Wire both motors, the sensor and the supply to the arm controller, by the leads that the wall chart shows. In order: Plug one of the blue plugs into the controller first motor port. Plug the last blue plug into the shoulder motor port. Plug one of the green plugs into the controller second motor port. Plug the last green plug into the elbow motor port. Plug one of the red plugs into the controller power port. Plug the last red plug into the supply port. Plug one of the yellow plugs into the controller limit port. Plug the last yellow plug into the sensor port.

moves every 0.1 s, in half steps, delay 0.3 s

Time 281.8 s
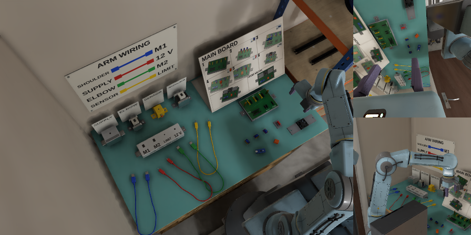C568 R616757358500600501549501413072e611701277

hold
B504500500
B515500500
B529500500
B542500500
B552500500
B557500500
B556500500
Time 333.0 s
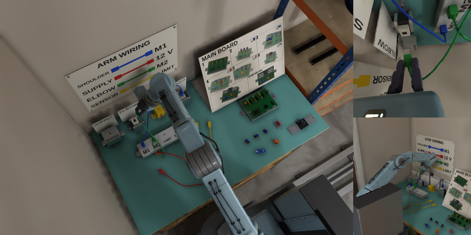C568 R458790369447581476553509415016e520736307

R497536499
R500524500
R500510500
hold
hold
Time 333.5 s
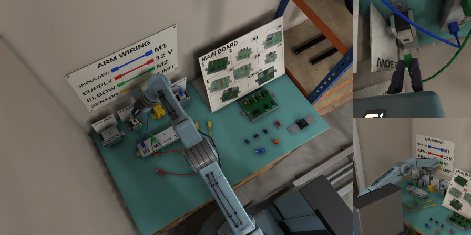C568 R454799370444577468550500413016e519750315

hold
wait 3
R496512498
R495524496
R495522496
R500512500
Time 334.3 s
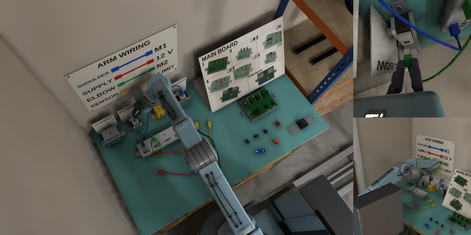C568 R454800370444577469550501413016e519751314

R500514500
R500520500
R500514500
hold
hold
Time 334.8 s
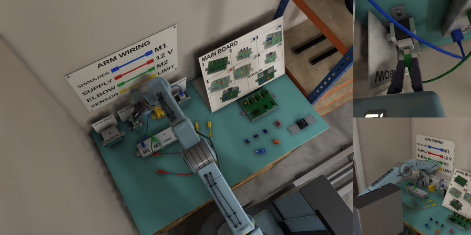C568 R453805370444577469550501413016e518752314

hold
R500508500
R500514500
R500520500
R500522500
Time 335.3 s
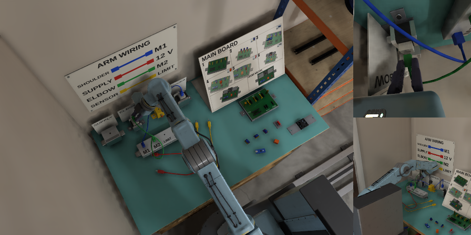C568 R453806370444576469550501413016e518753314

R500522500
hold
hold
R500522500
R500526500
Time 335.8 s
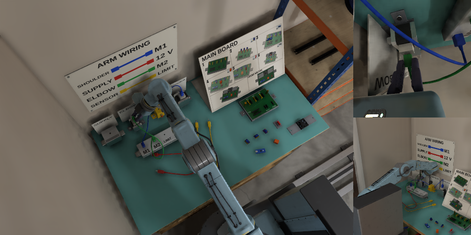C568 R453807370443576469550502413016e518753315

hold
hold
R500512500
R500500500
R500496500
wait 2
R502496499499498498510
R502496499499498498508
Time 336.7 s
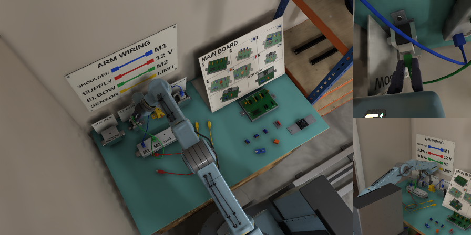C568 R453807370443577469549501413016e518752314

hold
R502502499
R501500497503500493500
R499498498508500486500
R497498499513500476500
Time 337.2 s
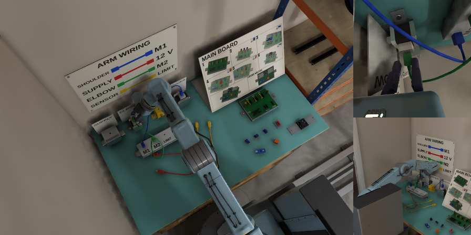C568 R453807370444577469550501413024e518752314

R498500501518500468500
R497500499518500468500
R497500499516500472476
R498502501510500482500
R499502503
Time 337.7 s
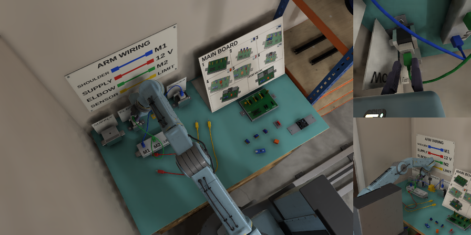C568 R453806369460589478549501413024e513751310

R499502503
hold
hold
hold
hold
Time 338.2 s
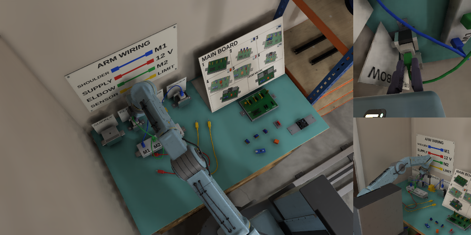C568 R452806369470594483549500413016e509753308

R499512503
R501520502
R501522502
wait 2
R499506503
R499498503
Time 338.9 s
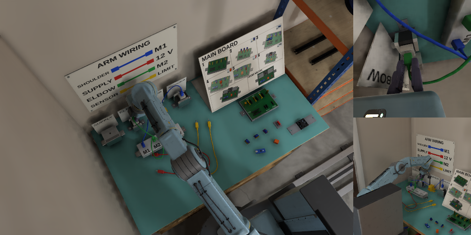C568 R452807369469594484550501413016e509753308

R499496503
hold
hold
R500496500500500500510
R502496499500500500511
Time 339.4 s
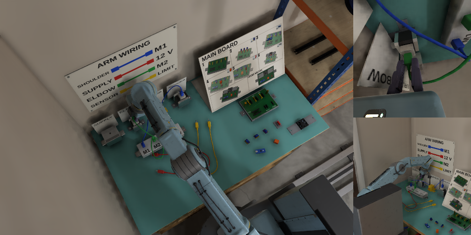C568 R452807369470594483549500413016e509754308

hold
hold
hold
R500498500
R505486501502500499500
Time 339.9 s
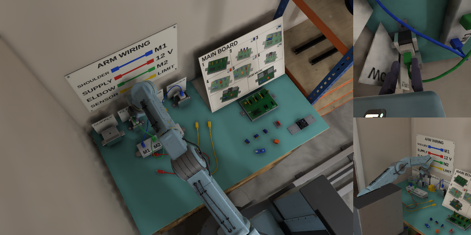C568 R453806369470594483549500413027e509753308

R514466503502500496500
R531436500510498485500
R545418494517496474500e502436468
R554416477524486469500e496410439
R555434467527472475500e494400420
R544462460523456491500e506400421
